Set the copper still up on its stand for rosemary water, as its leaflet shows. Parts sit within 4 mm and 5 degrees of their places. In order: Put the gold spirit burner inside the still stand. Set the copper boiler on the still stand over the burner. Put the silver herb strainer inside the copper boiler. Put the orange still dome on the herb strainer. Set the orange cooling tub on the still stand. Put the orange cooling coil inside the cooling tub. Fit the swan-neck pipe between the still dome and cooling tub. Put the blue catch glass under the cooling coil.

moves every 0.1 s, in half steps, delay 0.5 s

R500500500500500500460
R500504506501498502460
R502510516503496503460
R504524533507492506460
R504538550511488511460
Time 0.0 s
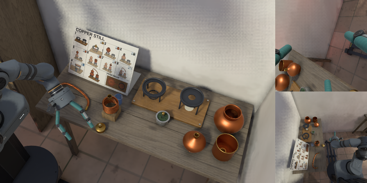C553 R443777404554563444420519443128e373694410

R505552562514482514460
R507562568515480516460
R507570568515480518460
R509572567517480517463
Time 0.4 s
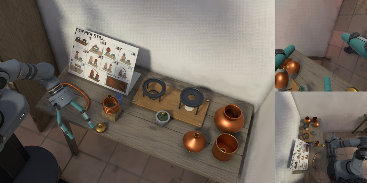C553 R444778406555564446421519442112e374694411

R508574565517480517500
R507576564517480517500
R510578558517478517500
R510578554519478516500
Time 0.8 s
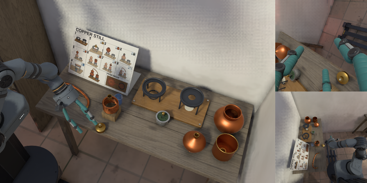C553 R445791420553575460427516434076e377697415

R511578545519480516500
R512574536517482515500
R512560525513486512500
R508542514509490507500
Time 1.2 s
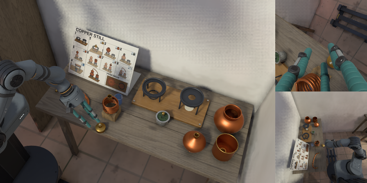C553 R447805432548583474434516427045e383702420

R504522505506494504500
R501508502
hold
R500500500
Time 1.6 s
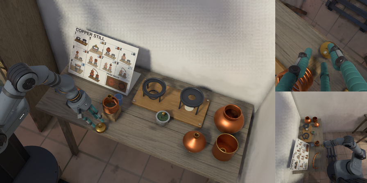C553 R449824443540591492444518419044e392709423

hold
R502502499
R504508499
R508518499
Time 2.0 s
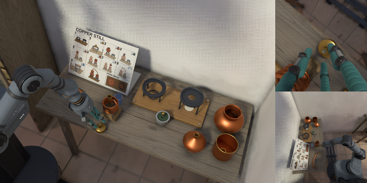C553 R450828444537593497446519418044e396712423

R510524498500498500500e506528500
R510526498
R508526499
R507522502
R504516500
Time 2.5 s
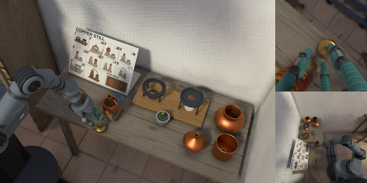C553 R451829444537593497446519418044e397713423

hold
R500502500
hold
R500500500500500500470
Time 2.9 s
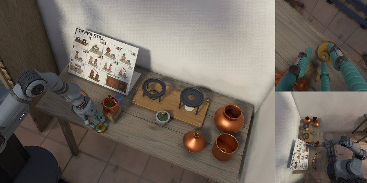C553 R453834444537593497447519417044e399718424

hold
hold
hold
hold
hold
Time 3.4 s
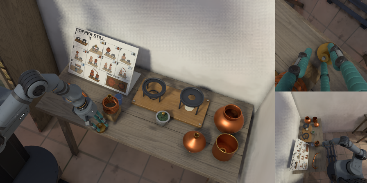C553 R453837444537593497447519417044e399720424

hold
hold
hold
R500496500
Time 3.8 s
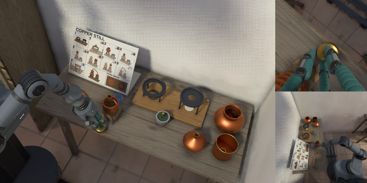C553 R453837444537593497447519417027e399720424

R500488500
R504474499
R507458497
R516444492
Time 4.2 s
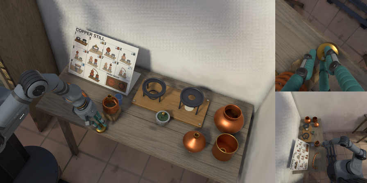C553 R453837444537593497447519417024e399720424

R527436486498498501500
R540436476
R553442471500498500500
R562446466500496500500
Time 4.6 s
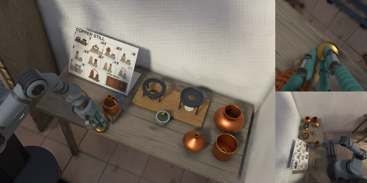C553 R454834444537593497447519417024e399718424

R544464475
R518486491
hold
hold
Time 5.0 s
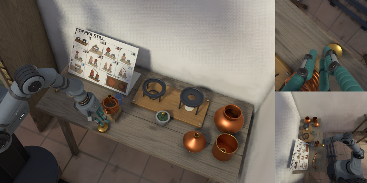C553 R458822442537593497448519417022e400708420

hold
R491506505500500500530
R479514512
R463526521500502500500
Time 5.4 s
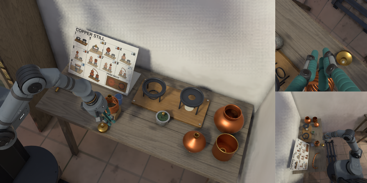C553 R468813436537593499449519416014e404703416

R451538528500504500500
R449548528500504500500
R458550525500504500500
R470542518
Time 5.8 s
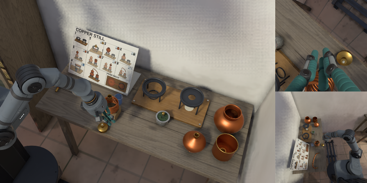C553 R468813436537593498449519416014e403704416

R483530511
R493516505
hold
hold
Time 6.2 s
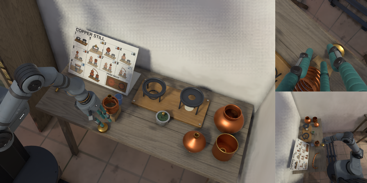C553 R458821442537593497447519417043e400707421

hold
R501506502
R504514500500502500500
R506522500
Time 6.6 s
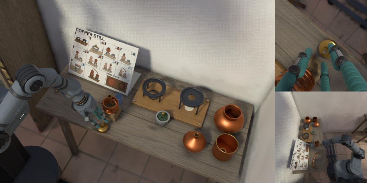C553 R454828444537593497446519418044e399712424

R508528499
R509530501
R506526500
R504518500
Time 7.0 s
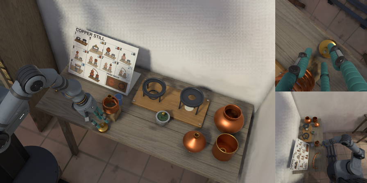C553 R454828445537593497447519418044e399713424

R502512499
R503506501
hold
hold
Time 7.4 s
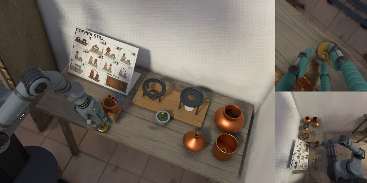C553 R456835445537593496446518418044e402718425

R500500500500500500474
hold
hold
hold
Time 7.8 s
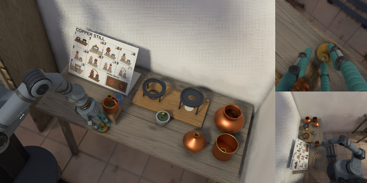C553 R456837444537593496446519418044e403720426

hold
hold
hold
R502502499500500500493
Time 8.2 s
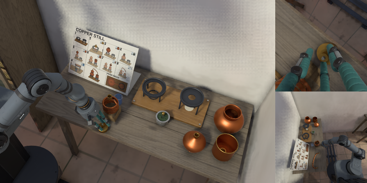C553 R456837445537593496446519418038e403720426

R502502499500500500504
hold
hold
hold
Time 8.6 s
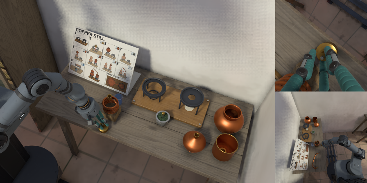C553 R456837445537593496446519418024e403720426

hold
R500502500500500500511
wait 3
R504500499
R508500499500498500500
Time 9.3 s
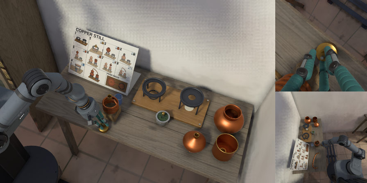C553 R456837445537593497446519418025e403720426

R509500501
R506502500
R502502499
hold
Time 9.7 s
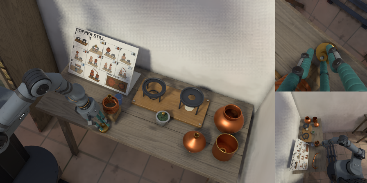C553 R456837445537593497446519418035e403720426

hold
hold
R500502500500500500490
R500502500500500500490
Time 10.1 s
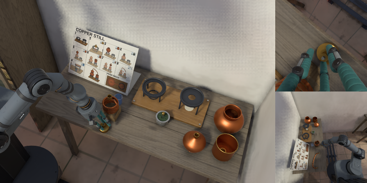C553 R458837445537593497447519418035e404720426

R502502499500500500490
R502502499500500500488
hold
hold
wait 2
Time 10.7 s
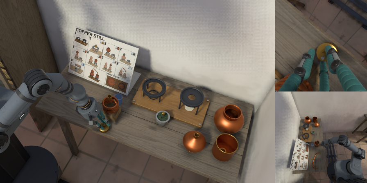C553 R458837445537593497447519418026e403720426

R502498499
R502490499
R504472499
R506452500500498500500
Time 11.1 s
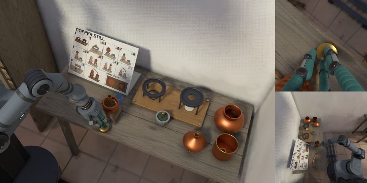C553 R458837445537593497447519417024e404720426

R516436498500496500500
R533426496500494500500
R549422494500492500500
R563426491500490500500e517466483
R569434491497492499500
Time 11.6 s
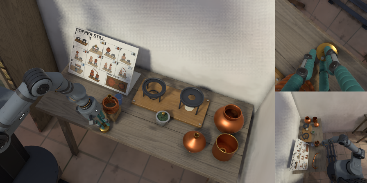C553 R458834444537593497447519418024e403718425

R567442489499492498500
R557454491499492498500
R540468493499494498500
R525482497
